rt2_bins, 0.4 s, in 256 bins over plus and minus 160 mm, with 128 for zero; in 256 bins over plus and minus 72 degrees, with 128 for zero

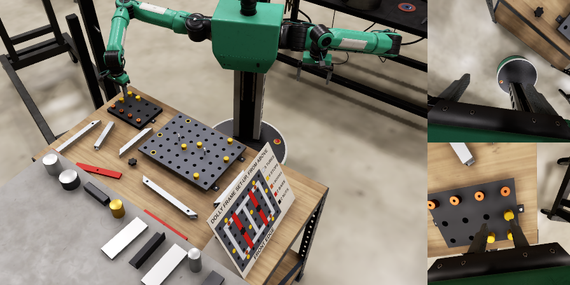R 368 -579 98, 0 1 -100, -40 -91 -1, 42. L 382 333 332, 0 0 -100, 0 -100 0, 110. Base. Camera 1780 252 1411, -66 -17 -74, -22 97 -3

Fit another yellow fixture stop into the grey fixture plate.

0 119 115 87 128 128 128 158 128 128 128 128 128 128 0 128 128 128
